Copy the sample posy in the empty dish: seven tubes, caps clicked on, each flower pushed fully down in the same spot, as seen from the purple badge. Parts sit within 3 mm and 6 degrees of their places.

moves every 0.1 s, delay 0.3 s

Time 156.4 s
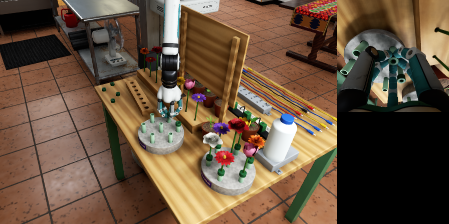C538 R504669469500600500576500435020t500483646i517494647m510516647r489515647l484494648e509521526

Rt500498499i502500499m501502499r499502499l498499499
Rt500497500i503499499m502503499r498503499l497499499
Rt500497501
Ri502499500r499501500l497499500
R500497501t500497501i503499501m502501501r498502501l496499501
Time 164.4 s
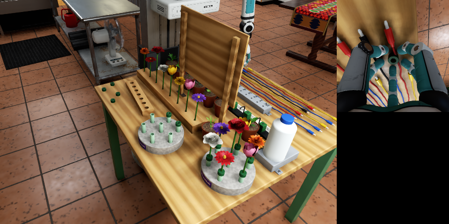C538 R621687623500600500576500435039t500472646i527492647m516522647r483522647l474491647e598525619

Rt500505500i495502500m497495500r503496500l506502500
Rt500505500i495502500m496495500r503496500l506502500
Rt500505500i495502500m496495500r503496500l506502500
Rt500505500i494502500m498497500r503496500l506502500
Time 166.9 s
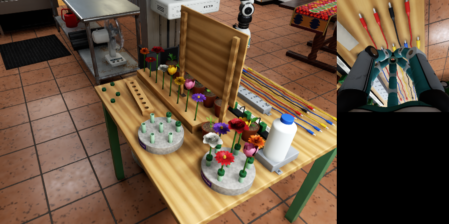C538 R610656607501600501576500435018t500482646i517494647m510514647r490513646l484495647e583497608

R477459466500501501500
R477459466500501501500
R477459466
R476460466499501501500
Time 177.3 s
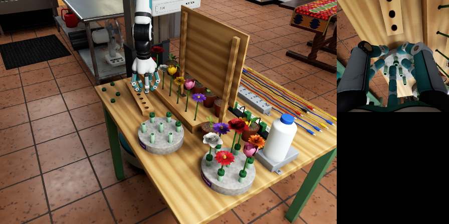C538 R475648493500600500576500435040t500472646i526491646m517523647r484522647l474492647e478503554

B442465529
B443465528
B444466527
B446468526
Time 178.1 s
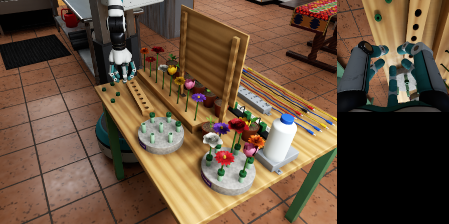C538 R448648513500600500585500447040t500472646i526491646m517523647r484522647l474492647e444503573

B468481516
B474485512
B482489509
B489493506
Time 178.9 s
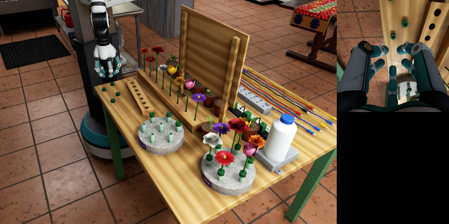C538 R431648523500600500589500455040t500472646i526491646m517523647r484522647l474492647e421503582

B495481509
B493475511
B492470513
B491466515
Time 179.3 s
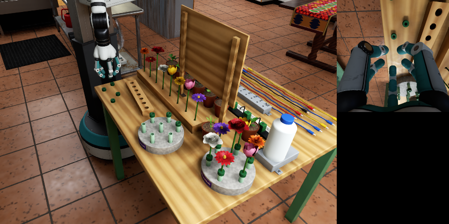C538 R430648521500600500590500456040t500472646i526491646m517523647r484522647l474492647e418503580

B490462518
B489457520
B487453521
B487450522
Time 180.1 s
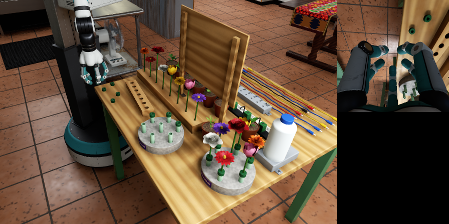C538 R416648505500600500594500466040t500472646i526491646m517523647r484522647l474492647e398503561

B485440527
B485440528
B484441527
B484442527
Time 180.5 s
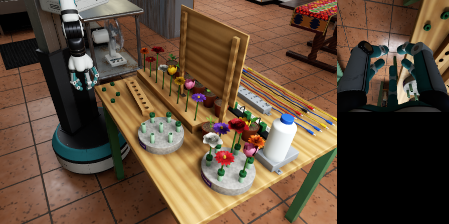C538 R408648492500600500596500473040t500472646i526491646m517523647r484522647l474492647e385503546

B485443526
B486444525
B487447524
B487450523
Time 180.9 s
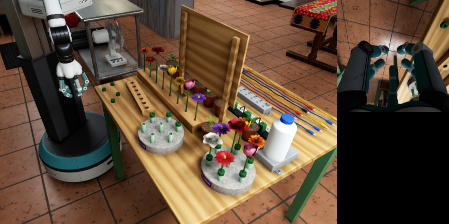C538 R400648478500600500598500481040t500472646i526491646m517523647r484522647l474492647e374503531

B487453521
B488457520
B490461518
R500499502 B491465516
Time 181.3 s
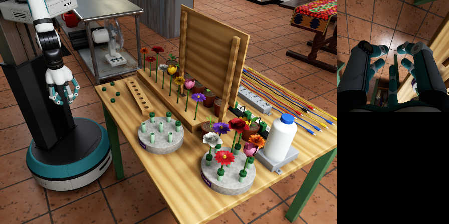C538 R395648465500600500599500488040t500472646i526491646m517523647r484522647l474492647e364503516

B492470513
B493476511
B495481509
B496486506
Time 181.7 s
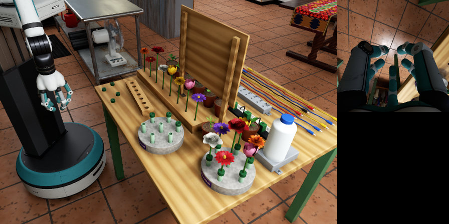C538 R391648456500600500600500493040t500472646i526491646m517523647r484522647l474492647e359503506

B498492504
B500496502
B504495502
B509489503
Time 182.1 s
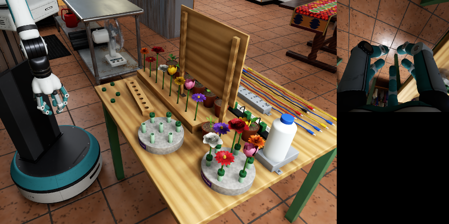C538 R390648452500600500600500496040t500472646i526491646m517523647r484522647l474492647e356503502

B516481506
B522473509
B527467511
B532461513
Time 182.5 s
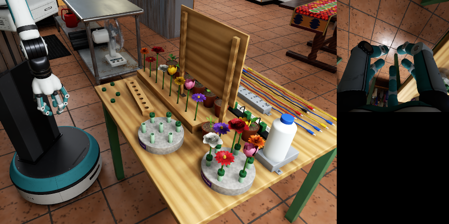C538 R391647450500600500600500496040t500472646i526491646m517523647r484522647l474492647e358503499

B536456515
B539452517
B542450518
B544447518
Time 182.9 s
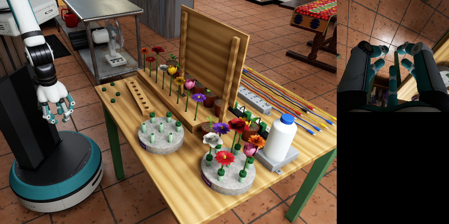C538 R403648434500600500600500500040t500472646i526491646m517523647r484522647l474492647e370503480

B545446518
B545445519
B545446518
B543448518
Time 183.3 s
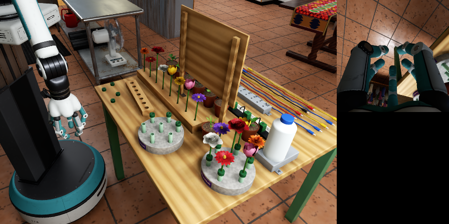C538 R419648417500600500600500504040t500472646i526491646m517523647r484522647l474492647e382503463

B540452517
B536456515
B533460513
B528466512
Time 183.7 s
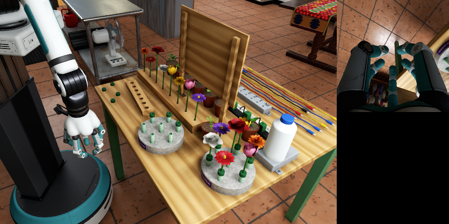C538 R439648395500600500600500510040t500472646i526491646m517523647r484522647l474492647e399503440

B523472510
B517479507
B512486505
B505493502
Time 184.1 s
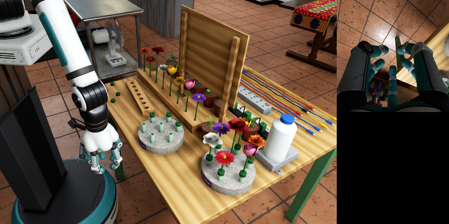C538 R456648380500600500599500514040t500472646i526491646m517523647r484522647l474492647e415502422

hold
hold
hold
hold
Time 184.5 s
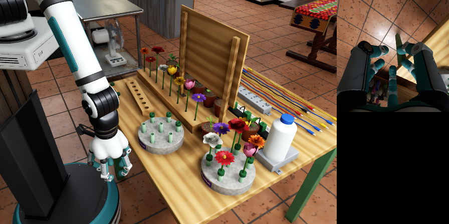C538 R461648375500600500599500516040t500472646i526491646m517523647r484522647l474492647e418502418

R497502512
R494503527
R491505542
R488507550
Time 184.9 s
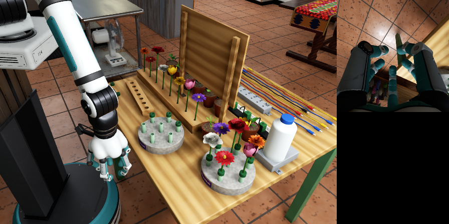C538 R461648376500600500599500515040t500472646i526491646m517523647r484522647l474492647e418502419

R487508555
R488509555
R488509555
R487509555
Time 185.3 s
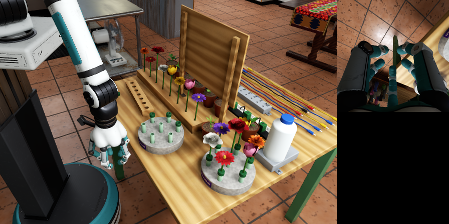C538 R458650391500600500599500515040t500472646i526491646m517523647r484522647l474492647e420499424

R487508555
R488508555
R488509555
R487509554
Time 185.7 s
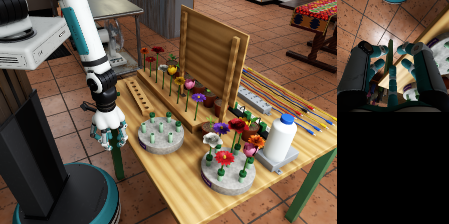C538 R453654415500600500599500515040t500472646i526491646m517523647r484522647l474492647e424496433

R487509554
R488509554
R488509554
R488509554
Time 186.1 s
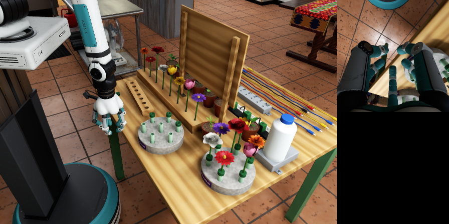C538 R447659441500600500599500515040t500472646i526491646m517523647r484522647l474492647e431496449

R488508554
R489508554
R489508554
R488509554
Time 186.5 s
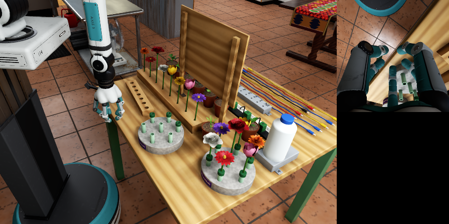C538 R442663464500600499599500515040t500472646i526491646m517523647r484522647l474492647e437499468

R489510554
R488510553
R489510553
R489511553
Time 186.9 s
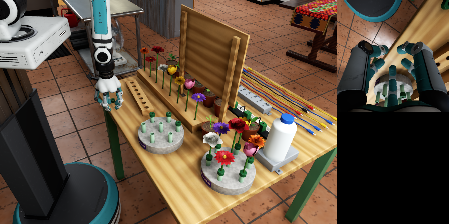C538 R438667488500600499599500515040t500472646i526491646m517523647r484522647l474492647e437503491

R489515551
R490519545
R494520531
R497519516
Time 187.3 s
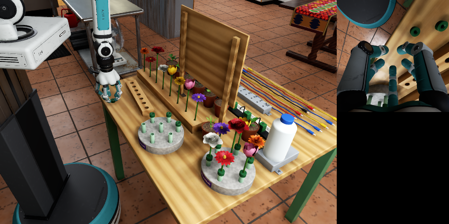C538 R434671508500600499599500515040t500472646i526491646m517523647r484522647l474492647e432507507

R499512505
hold
hold
hold
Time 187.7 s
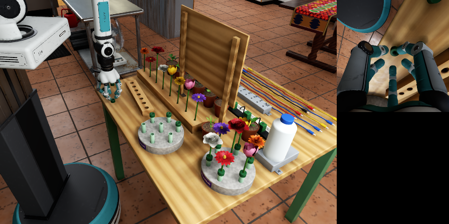C538 R431681523500600499599500515040t500472646i526491646m517523647r484522647l474492647e429516521

hold
hold
hold
R499499498
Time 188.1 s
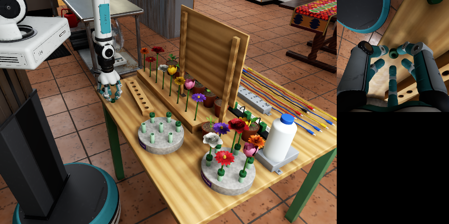C538 R431681523500600500599500515040t500472646i526491646m517523647r484522647l474492647e429517521

hold
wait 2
R500506500
R501512501
R500514501
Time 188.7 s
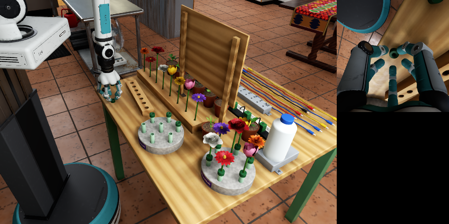C538 R431681522500600500599500515040t500472646i526491646m517523647r484522647l474492647e429517520

R499511500
R499506499
hold
hold
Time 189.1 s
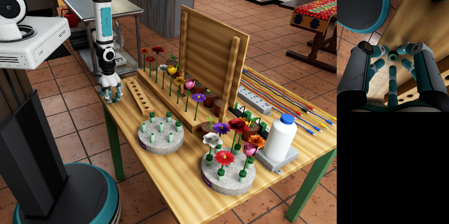C538 R431685523500600500599500515040t500472646i526491646m517523647r484522647l474492647e430521522

Rt500501500i499501500m498498500r501499500l503500500
Rt500504500i496502500m496496500r503496500l506501500
Rm496496500l506502500
Rt500504500i495501500m496495499r503496500l506502499
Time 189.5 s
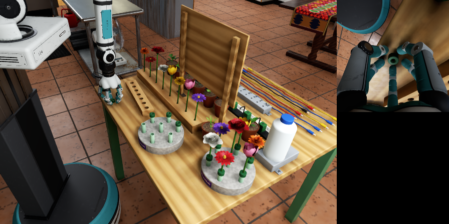C538 R431687523500600500599500515039t500472646i526491646m517522647r484522647l474492647e431522522

Rt500504500i495501500m497495499r503496500l506502499
Rt500504500i495501500m497495500r503496500l505502500
Rt500504500i495502500r503496500l505502500
Rt500504500i495502500m500501500r503496500l500500499
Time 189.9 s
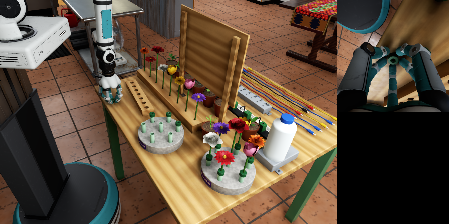C538 R431687523500600500599500515028t500477646i521493647m512517646r487518647l481494646e431522522

Rt500504500i495502499m500501499r503496499l500500499
Ri500500499r501499499
Rt500502498i494502496m495493497r504495496l508503497
Rt500506496i489503494m492489495r507490493l513504494
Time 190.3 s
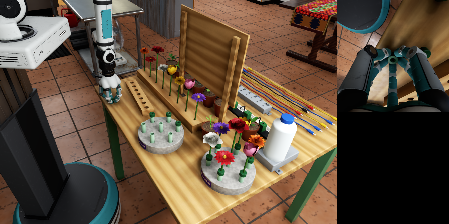C538 R431687523500600500599500515022t500481647i518494647m512516647r489515647l483494647e431522522

Rt500509495i485505492m490487493r510487492l515505493
Rr509488492
hold
Rt500508496l514505492
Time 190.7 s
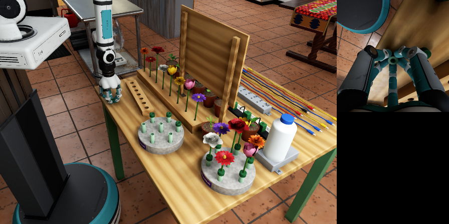C538 R431687523500600500599500515019t500482646i517494646m511514647r490514646l484494646e431522522

hold
R500497499
R501488498
R503476495500501500500
R511468486500503500500
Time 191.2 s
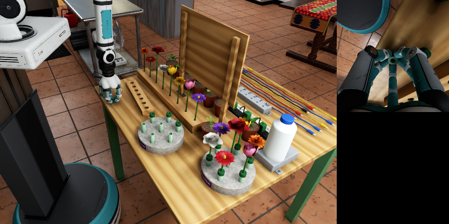C538 R431687523500600500599500515019t500483646i516495646m511514647r490514646l484494647e431522522

R520466475500504500500
R527470468500504500500
R530476465500504500500
R532480463500505500500
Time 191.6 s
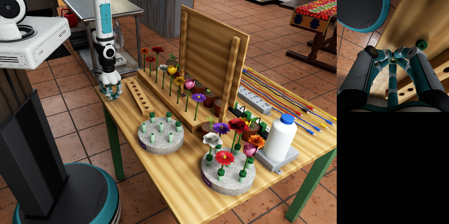C538 R435677519500600500599500513019t500483646i517495646m511514647r490514646l484494647e431511513

R534482462500505500500i487504493m490488492r509489493l514506492
R535483461500505500500
R535484460500505500500
R534484460500505500500
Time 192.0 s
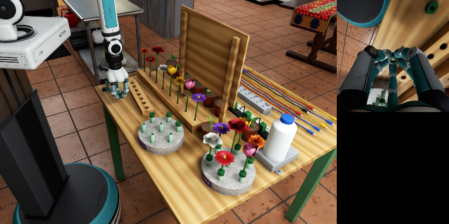C538 R446668506500600500600500507019t500483646i517495646m511514647r490514646l484494647e434504500

R534484460500505500500
R534485460499505500500
R534485460499505500500
R534485460499505499500
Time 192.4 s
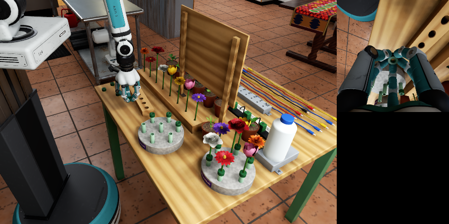C538 R463660487500600501600500499019t500483646i516494646m511514647r490514647l484495647e436499480

R534484460500505499500
R534484460500505500500
R534485460499505500500
R534486460499505500500
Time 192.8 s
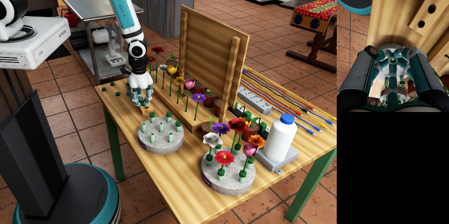C538 R478654470500600500600500491019t500483646i516494646m511514647r490514647l484495647e436498468

R534487460500505500500
R533491461500505500500
R532494463499505499500
R524501471499503499500
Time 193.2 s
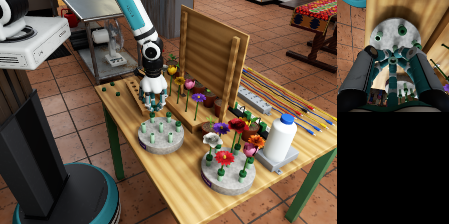C538 R491649455500600500599501485019t500483646i516494646m511514647r490514647l484495647e437500461

R515506482500502499500i488504494m489488491r508489493l515506491
R506506492
R501502497
hold
